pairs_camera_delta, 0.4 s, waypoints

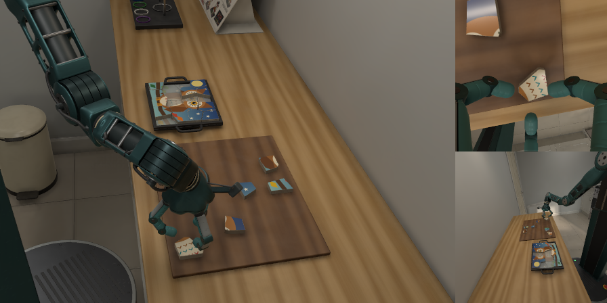R -79 171 987, -3 81 58, -45 51 -73, 49, tips 0 -33 136, 28 16 137, -28 16 137. Base. Camera 809, 7 -78 -63

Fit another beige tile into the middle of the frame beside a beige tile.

position x=-5 y=+17 z=+3 rotation rx=+3.3 ry=+2.1 rz=+4.4 grip=+1 thumb thumb_x=+0 thumb_y=+0 thumb_z=+0 index index_x=+0 index_y=+0 index_z=+0 middle middle_x=+1 middle_y=+0 middle_z=+0 | base forward=+0 left=+0 turn_left=+0.0
